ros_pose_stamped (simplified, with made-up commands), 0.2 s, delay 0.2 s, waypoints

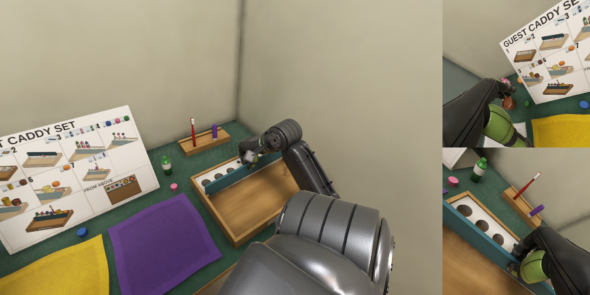R 299 -508 86, 0 -9 -100, 97 -25 2, 4, tips 16 36 125, 21 55 126, 5 55 125, -13 53 121, -27 55 109. L 557 90 238, 0 0 -100, -100 0 0, 96, tips 15 12 123, 21 -106 124, 4 -106 125, -13 -107 122, -28 -104 102. Base. Head -52 40. Camera 74 -69 572, 47 -60 -64, -79 -62 0
right_pose: {position: {x: 0.2990, y: -0.5075, z: 0.0864}, orientation: {x: 0.790, y: 0.611, z: -0.026, w: 0.035}}
right_gripper: {position: 0.0036}
right_thumb: {thumb_x: 0.0164, thumb_y: 0.0362, thumb_z: 0.1246}
right_index: {index_x: 0.0206, index_y: 0.0546, index_z: 0.1257}
right_middle: {middle_x: 0.0046, middle_y: 0.0550, middle_z: 0.1251}
right_ring: {ring_x: -0.0128, ring_y: 0.0532, ring_z: 0.1212}
right_little: {little_x: -0.0270, little_y: 0.0551, little_z: 0.1085}
left_pose: {position: {x: 0.5574, y: 0.0901, z: 0.2377}, orientation: {x: 0.707, y: -0.707, z: -0.002, w: 0.000}}
left_gripper: {position: 0.0960}
left_thumb: {thumb_x: 0.0150, thumb_y: 0.0120, thumb_z: 0.1231}
left_index: {index_x: 0.0211, index_y: -0.1056, index_z: 0.1242}
left_middle: {middle_x: 0.0039, middle_y: -0.1062, middle_z: 0.1253}
left_ring: {ring_x: -0.0126, ring_y: -0.1069, ring_z: 0.1215}
left_little: {little_x: -0.0282, little_y: -0.1044, little_z: 0.1022}
base: {forward: 0.0000, left: 0.0000, turn_left: 0.000}
head: {pan: -0.908, tilt: 0.699}

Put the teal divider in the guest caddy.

right_pose: {position: {x: 0.2993, y: -0.5085, z: 0.0790}, orientation: {x: 0.791, y: 0.611, z: -0.026, w: 0.035}}
right_gripper: {position: 0.0000}
right_thumb: {thumb_x: 0.0170, thumb_y: 0.0494, thumb_z: 0.1204}
right_index: {index_x: 0.0203, index_y: 0.0450, index_z: 0.1222}
right_middle: {middle_x: 0.0046, middle_y: 0.0535, middle_z: 0.1240}
right_ring: {ring_x: -0.0122, ring_y: 0.0522, ring_z: 0.1205}
right_little: {little_x: -0.0271, little_y: 0.0547, little_z: 0.1085}
left_pose: {position: {x: 0.5574, y: 0.0898, z: 0.2377}, orientation: {x: 0.707, y: -0.707, z: -0.001, w: 0.000}}
base: {forward: 0.0001, left: 0.0001, turn_left: 0.000}
head: {pan: -0.896, tilt: 0.698}
